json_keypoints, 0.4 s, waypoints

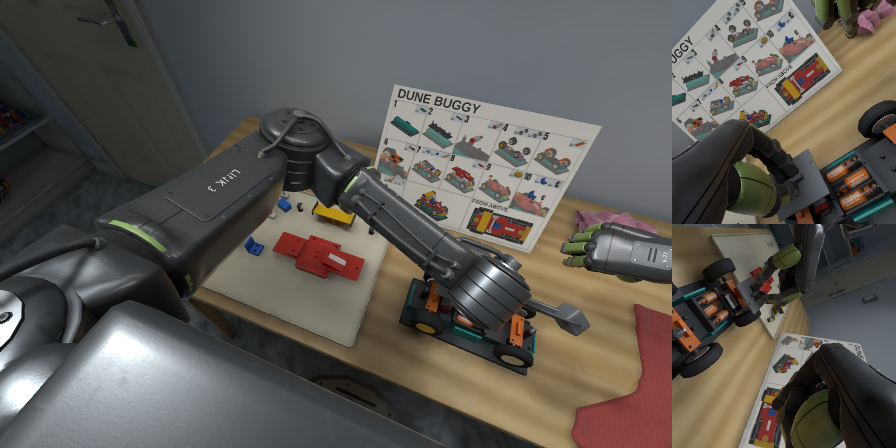R 475 -270 159, 43 17 -89, -7 99 16, 0, tips 21 44 80, 17 48 124, 6 43 75, -10 40 66, -22 39 60. L 376 -98 125, 2 0 -100, -100 2 -2, 2, tips 15 -39 125, 24 -56 126, 7 -56 125, -10 -43 57, -22 -42 52. Base. Head 22 55. Camera 90 24 624, 53 22 -82, 38 -93 0
{"right": {"points": [423.7, -290.0, 266.1, 475.5, -279.6, 157.8, 474.1, -259.9, 161.0], "thumb": [20.8, 44.5, 80.0], "index": [17.2, 47.6, 124.5], "middle": [5.7, 43.1, 74.6], "ring": [-9.8, 40.3, 66.2], "little": [-22.4, 39.0, 59.6]}, "left": {"points": [373.3, -98.9, 244.8, 364.6, -98.1, 124.6, 386.6, -98.6, 125.0], "thumb": [15.2, -38.6, 124.5], "index": [23.6, -55.5, 125.8], "middle": [6.7, -55.7, 125.3], "ring": [-10.1, -42.7, 57.1], "little": [-22.0, -41.6, 51.8]}, "base": [0.0, 0.0, 0.000], "head": [0.388, 0.955]}

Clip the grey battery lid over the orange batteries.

{"right": {"points": [423.8, -289.8, 266.0, 475.5, -279.3, 157.8, 474.2, -259.6, 160.9], "thumb": [20.8, 44.6, 80.0], "index": [17.1, 47.5, 124.7], "middle": [5.9, 43.6, 74.9], "ring": [-9.8, 40.3, 66.1], "little": [-22.4, 39.0, 59.5]}, "left": {"points": [363.6, -151.1, 231.5, 356.4, -149.5, 111.3, 376.8, -150.1, 111.8], "thumb": [16.0, -47.0, 122.1], "index": [22.7, -50.4, 123.8], "middle": [6.3, -51.7, 123.6], "ring": [-10.2, -42.9, 57.0], "little": [-21.6, -41.7, 51.7]}, "base": [-0.1, -0.1, 0.000]}
